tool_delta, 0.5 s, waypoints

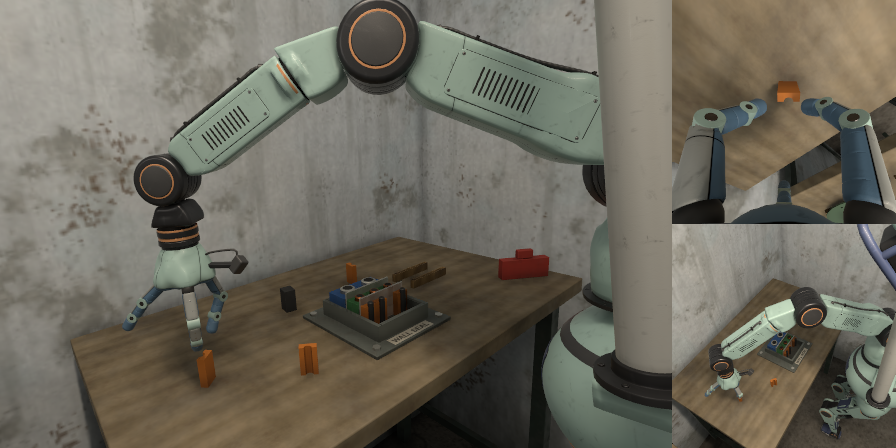R -247 312 595, 1 100 -1, -60 0 -80, 99, tips 0 -30 147, 26 15 147, -97 56 127. Base. Camera 397, -1 24 97, 100 6 0

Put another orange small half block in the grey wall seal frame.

R505504534500499500500t500500500i500500500m500499500 B500500500
